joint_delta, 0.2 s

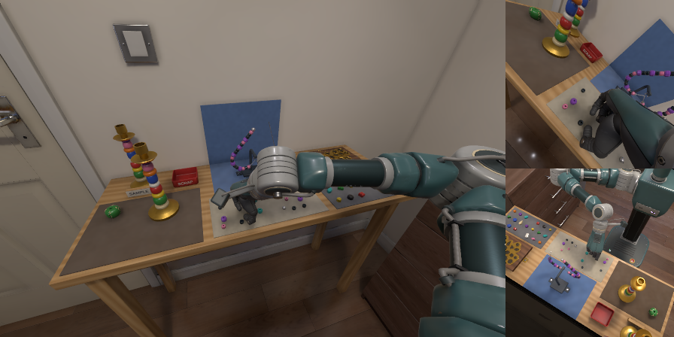R joints 108 58 -97 130 -110 71 -118, 469 -109 26, -1 0 -100, 97 25 -1, 11, tips 17 29 106, 17 65 108, 7 44 74, -10 40 66, -21 39 60. Torso joints 444. Base. Head -18 33. Camera 137 -30 402, 79 -25 -55, -30 -95 0

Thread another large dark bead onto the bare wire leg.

R494502498502492496503501t500500500i500500500m500500500r500500500l500500499 B500500500
